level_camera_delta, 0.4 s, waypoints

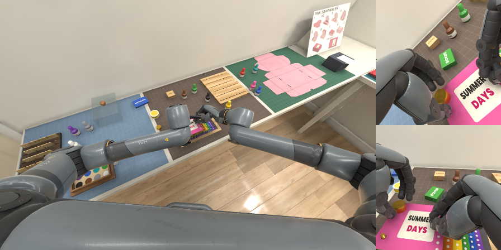R 44 554 400, -62 78 -7, -25 -12 96, 0, tips 16 41 123, 24 52 125, 6 49 123, -13 41 61. L -46 555 394, -1 100 3, 28 3 -96, 34, tips 17 -22 123, 26 -71 125, 6 -72 125, -13 -40 66. Base. Head 4 56. Camera 640, 0 83 56, 100 0 0

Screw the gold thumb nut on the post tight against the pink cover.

R501504500499500500500t501503499i500497499m500501500r500500499 L501500500500500500501t500500500i500500500m500499500r500500500 B500500500
